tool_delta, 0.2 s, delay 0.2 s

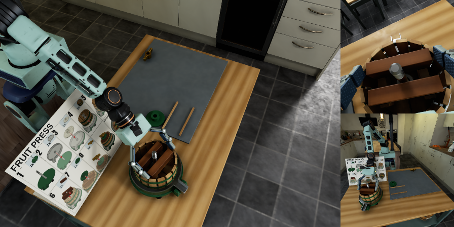R -40 855 385, 56 70 -44, -61 -1 -79, 128. Base. Camera 1867, 0 82 57, 100 0 0

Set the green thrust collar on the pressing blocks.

R503499482500500500500 B500500500
